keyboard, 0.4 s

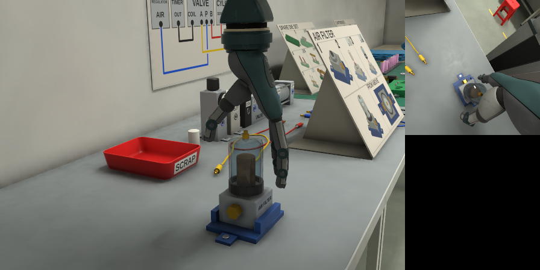R 27 174 571, -59 80 14, 78 60 -19, 96, tips 15 24 125, 25 134 107, 4 143 112. Camera 297, -1 27 96, 100 3 0

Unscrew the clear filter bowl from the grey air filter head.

> x36 thumb 1 29 -2 index -3 -17 11 middle 0 -20 10
